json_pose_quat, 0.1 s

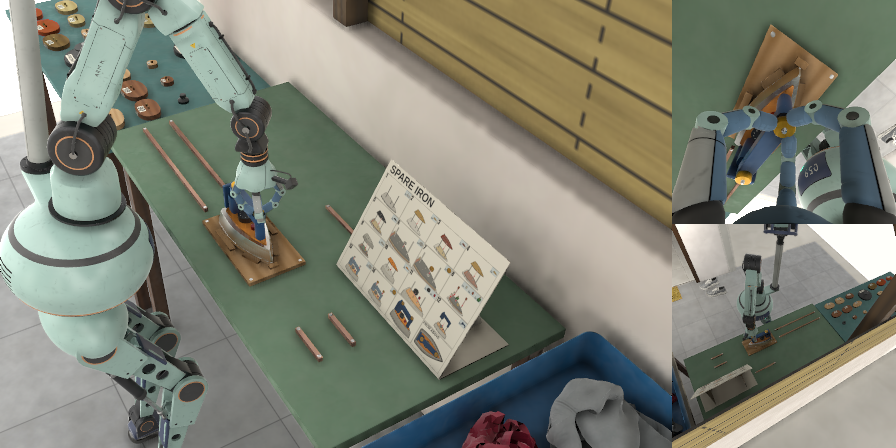R 280 -194 126, 0 0 -100, -100 -3 0, 20, tips 0 -17 131, 18 2 131, -13 14 132. Base. Camera -293 -1497 1246, 40 67 -63, 86 -51 0
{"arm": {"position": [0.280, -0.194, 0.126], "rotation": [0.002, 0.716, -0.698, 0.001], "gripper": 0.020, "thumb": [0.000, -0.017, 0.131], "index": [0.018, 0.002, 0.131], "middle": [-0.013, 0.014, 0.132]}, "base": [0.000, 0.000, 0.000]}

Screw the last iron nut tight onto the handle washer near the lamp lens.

{"arm": {"rotation": [0.001, 0.715, -0.699, 0.001], "gripper": 0.005, "thumb": [0.000, -0.018, 0.131], "index": [0.019, 0.002, 0.131], "middle": [-0.014, 0.014, 0.132]}}
